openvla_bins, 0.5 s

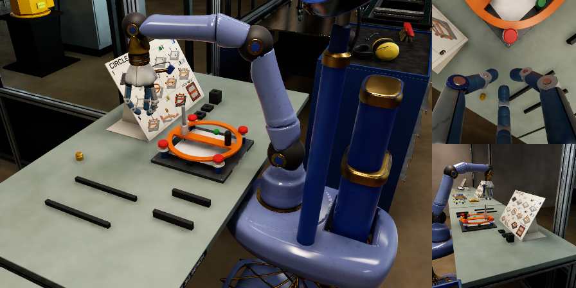R -217 -106 1221, 0 84 53, -13 53 -84, 21, tips 0 -18 147, 16 9 147, -16 9 147. Base. Camera 747, 0 -85 -53

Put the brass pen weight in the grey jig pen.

128 128 128 128 128 128 38 128 128 128 128 128 128 128 128 128 128 153 128
